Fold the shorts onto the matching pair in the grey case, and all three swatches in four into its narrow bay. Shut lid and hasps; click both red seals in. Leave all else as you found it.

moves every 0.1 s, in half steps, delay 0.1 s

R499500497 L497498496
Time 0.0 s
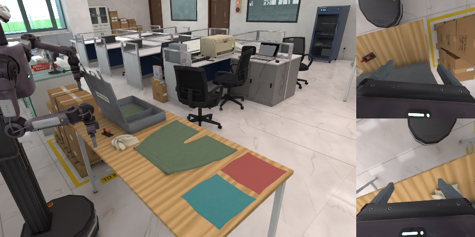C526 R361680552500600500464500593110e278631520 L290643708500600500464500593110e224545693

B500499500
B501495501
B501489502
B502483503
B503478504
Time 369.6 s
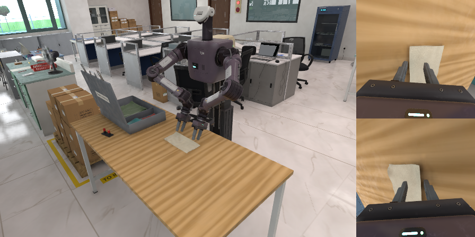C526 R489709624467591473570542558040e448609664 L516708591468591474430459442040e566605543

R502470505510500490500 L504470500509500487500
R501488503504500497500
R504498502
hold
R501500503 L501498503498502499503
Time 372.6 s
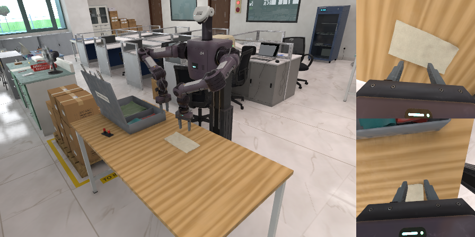C526 R463678645500600499578500563040e432582706 L499691597501600499418501557059e542592547

R476482524e505484534 L482504513502530501500
R483484520e504484527 L484504509502526501500
R488488514 L489504508500520500500
R494494508 L496502503
L500500500
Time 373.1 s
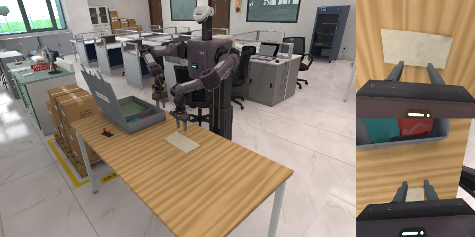C526 R457674651500600499578500563040e433578715 L494693600501600500436501577059e537592550

hold
hold
hold
hold
R504498500 L504498500
L505498498
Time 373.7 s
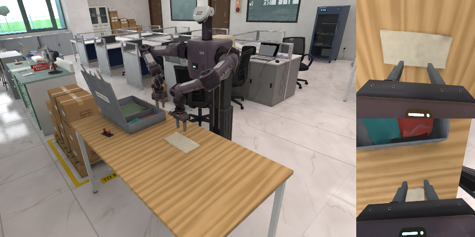C526 R457673651500600499578500563040e434578716 L493693600501600499436501577059e536592550

R503498499
hold
R503498499
hold
L501506498
L499516497
L498530495500502500500
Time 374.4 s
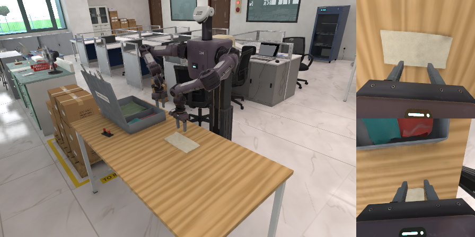C526 R457673651500600499578500563040e433578716 L494694600500600499436501577059e537592550

L497542494
L496548495501502503500
L497548496
L500548496
L503550499
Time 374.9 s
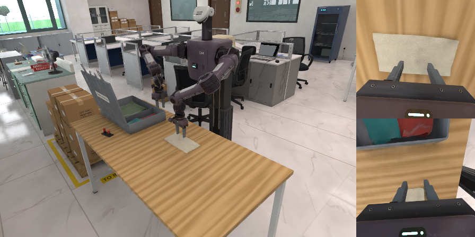C526 R457673651500600499578500563040e433578716 L492705599500600500437500578059e536598552

L502544501
L502534501e492514511
L504522500
hold
hold
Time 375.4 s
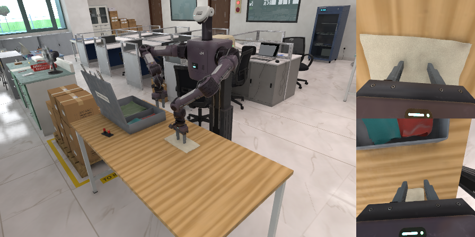C526 R457673651500600499578500563040e433578716 L492716598500600500437500578059e535603555

hold
L500502500
L500506500
L503510499
L504512500
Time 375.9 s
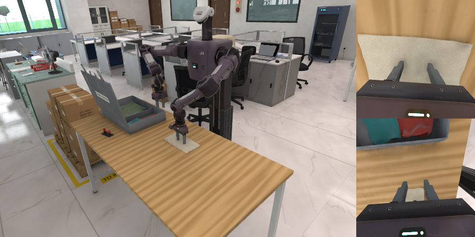C526 R457673651500600499578500563040e433578716 L492717598500600500437500578059e535604556

L504514500
L504516500
L504514500
hold
L504512500
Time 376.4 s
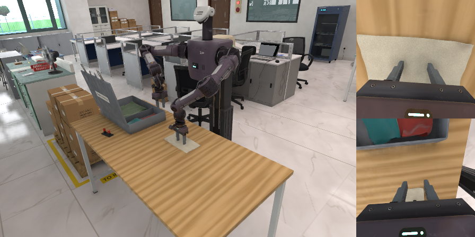C526 R457673651500600499578500563040e433578715 L492717598499600499438500578059e534604556

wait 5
L504510500500500500492
hold
L504512500
hold
hold
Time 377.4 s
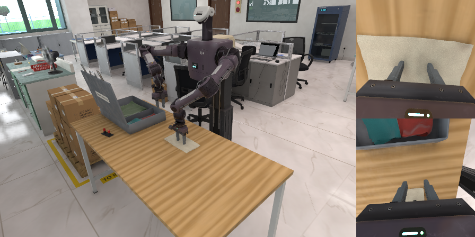C526 R457673651500600499578500563040e433578716 L492717598499600500438500578052e535604556

hold
L505512498500498500495
hold
hold
hold
L507514499501500498493
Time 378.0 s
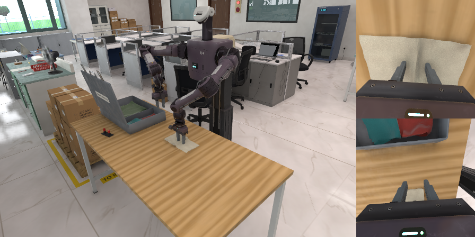C526 R457673651500600499578500563040e433578716 L491717599499600499437500578047e534604556

hold
L507512499500500500500
hold
L507512499500500500494
hold
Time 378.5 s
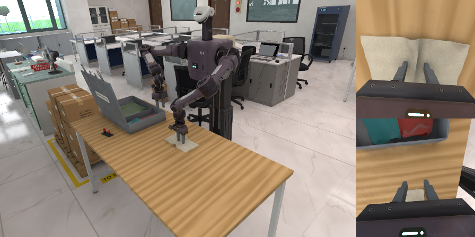C526 R457673651500600499578500563040e433578716 L491717599499600500437500578040e534604556

hold
hold
L507512499501500498493
hold
hold
hold
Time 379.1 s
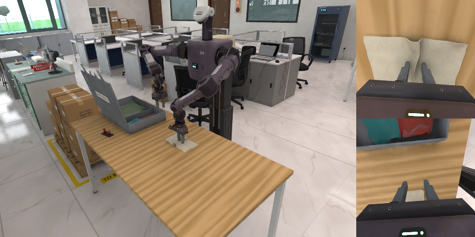C526 R457673651500600499578500563040e433578716 L491717599500600500437500578028e534604556

L507514499500500500494
hold
hold
L507512499
L507512499500498500493
hold
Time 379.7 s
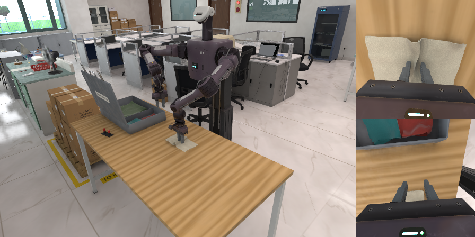C526 R457673651500600499578500563040e433578716 L491717599499600500438500578024e534604556

hold
L507514499
L507514499501500498493
L507512499
hold
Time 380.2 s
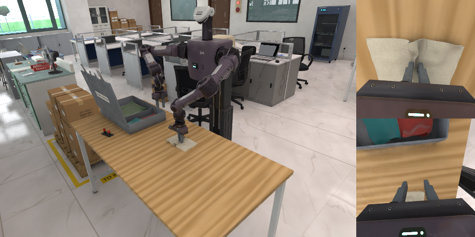C526 R457673651500600499578500563040e433578716 L491717599499600500437500578012e534604556

hold
L503500499500500500500
hold
hold
hold
hold
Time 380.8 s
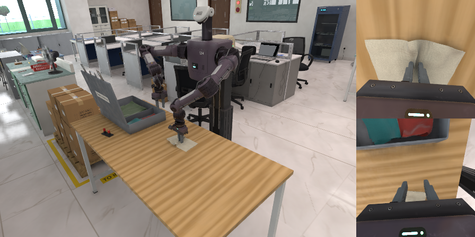C526 R457673651500600500578500563040e433578716 L491717598500600500437500578011e534604556

hold
L502502501
L502504501
L503506499
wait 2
L503506499500500500496
hold
L503506499500500500496
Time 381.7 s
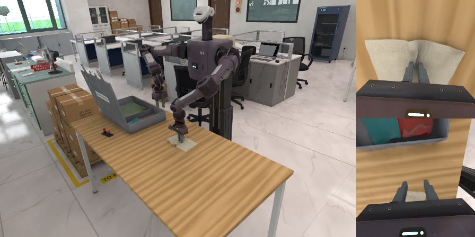C526 R457673651500600499578500563040e433578716 L491717598500600500437500578011e534604556

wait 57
L503506499500500500497
hold
hold
hold
hold
L504506500
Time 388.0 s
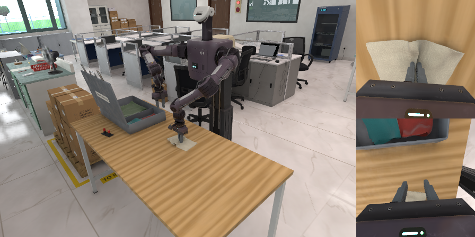C526 R457673651500600499578500563040e433578716 L491717598500600500437500578004e534604556

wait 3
L504494500
L504478500502498501500
L503458499
L503442499500498500500
L504436500
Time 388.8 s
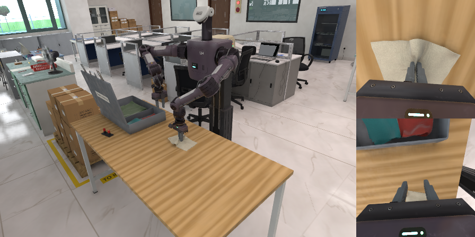C526 R457673651500600500578500563040e433578716 L491713598499600500437499577004e535602554

L503434499
L502432501
L502434501
L503436499
L503440499
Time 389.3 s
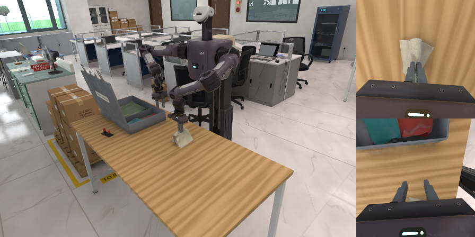C526 R457673651500600499578500563040e433578716 L492695599500600500436500577004e537593550

L504448500e501468494
L503456499500498500500
L502462501501490503500
L500468500501480503500
L500472500501472503500e501482498
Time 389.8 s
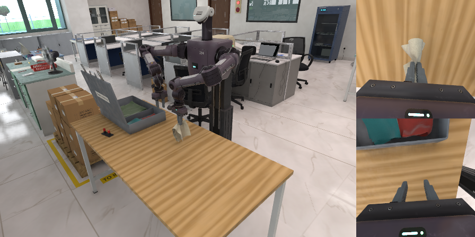C526 R457673651500600499578500563040e433578716 L492681598499600500434499575004e539585548

L500474500500468504500e498470499
L500474500502466505500e504476497
L498474499502466505500e506486497
L498476499500468504500e502482496
Re498500499 L498476499500468504500e500472500
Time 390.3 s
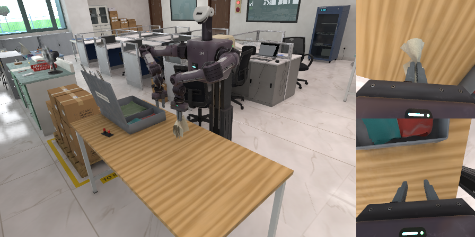C526 R457673651500600499578500563040e433578716 L491674598495600500415496552004e540580546

L497476501502466505500e503480499
L496478500500466504500e504488497
L498480499500468504500e499492502
L496478500500468504500e500482500
L496480498500466504500e495474504
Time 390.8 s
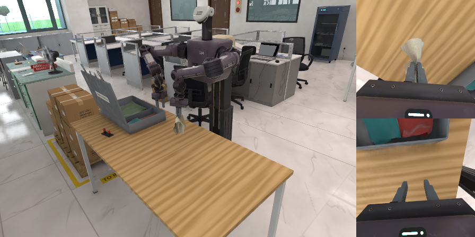C526 R457673651500600499578500563040e433579716 L489668598491600498403491523004e540575546

L494480499499466506500e496478503
L494484499502468505500e499490502
L494484499502468505500e494486506
L495484497500466504500e491478509
L495486497500468504500e491482509
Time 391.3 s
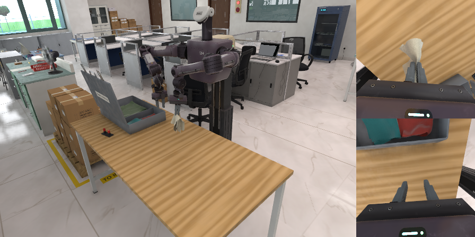C526 R457673651500600500578500563040e433579716 L487663598487599495401487492004e539569547

L494488499500468504500e493492505
L494490499502466505500e492498507
L494492499502466505500e491490509
L493492496500468504500e490478510
L492492498500468504500e487484511
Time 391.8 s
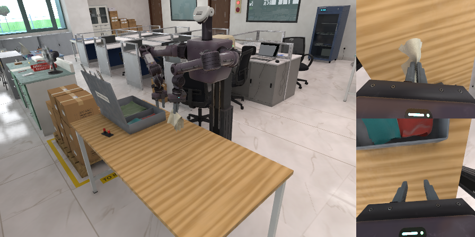C526 R457673651500600500578500563040e433579716 L485660597485598491410483461004e537565549

L494494499500468504500
L496498500500474504500
L496498498500480504500e494490506
L499498497501488503500
hold
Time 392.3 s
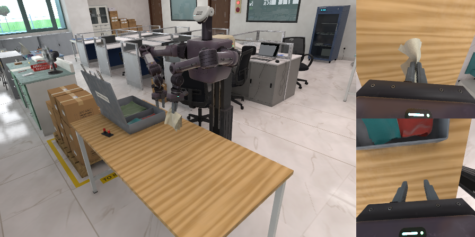C526 R457673651500600500578500563040e433579716 L482659597484598487424479439004e534563552

hold
hold
hold
hold
hold
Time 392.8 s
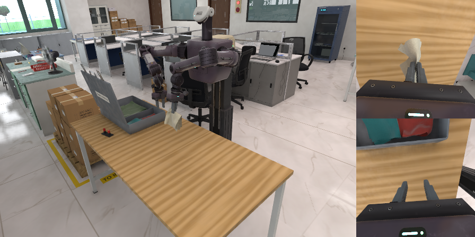C526 R457673651500600499578500563040e434579716 L482659597484598487425479438004e534562552

hold
hold
hold
hold
hold
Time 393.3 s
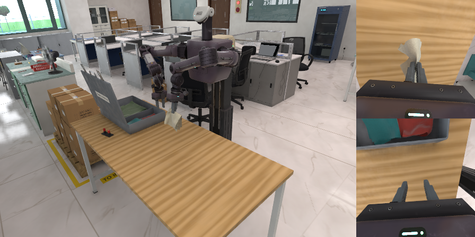C526 R457673651500600499578500563040e434579716 L482659597484598487425479438004e534562552

hold
hold
hold
hold
hold
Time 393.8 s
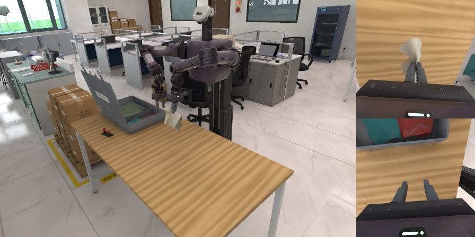C526 R457673651500600499578500563040e434579716 L482659597484598487425479438004e534562552

hold
hold
hold
B500496500
B500489500
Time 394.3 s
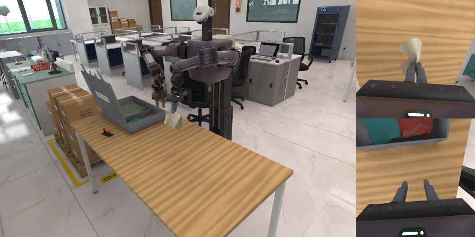C526 R457673651500600500578500563040e434579716 L482659597484598487425479438004e534562552

B499481500
B499474500
B498467500
B498461500
B498456500
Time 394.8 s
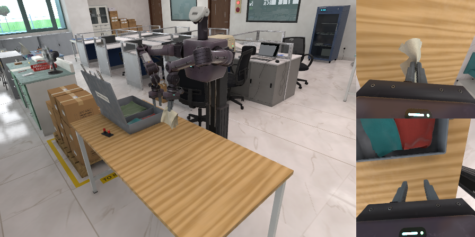C526 R449673662500600500578500563040e427579725 L474659607484598487425479438004e528562561

B498451500
B498447500
B498444500
B498442500
B497441500
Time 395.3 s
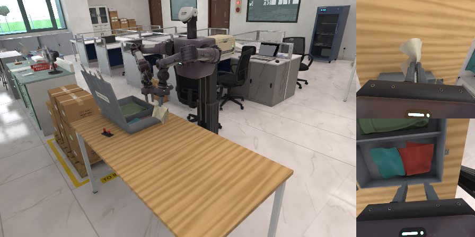C526 R432673685500600500578500563040e410579747 L457659630484598487425479438004e511562583

B497441500
B497442500
B498444500
B498447500
B498450501
